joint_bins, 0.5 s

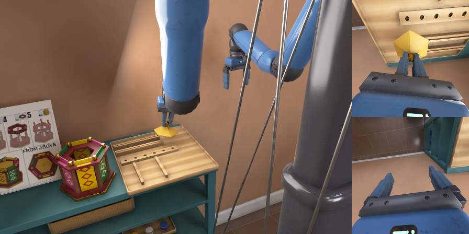R joints 6 21 88 0 -108 -6, 554 -264 1018, 0 0 -100, 0 100 0, 94. L joints -20 17 71 -9 -76 4, 569 75 905, 25 8 -97, 28 95 15, 16. Torso joints 838. Base. Camera -410 458 1450, 82 -36 -44, -42 -91 -5

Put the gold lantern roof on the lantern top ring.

128 128 127 128 128 128 255 173 97 203 141 89 107 0 128 128 128 128
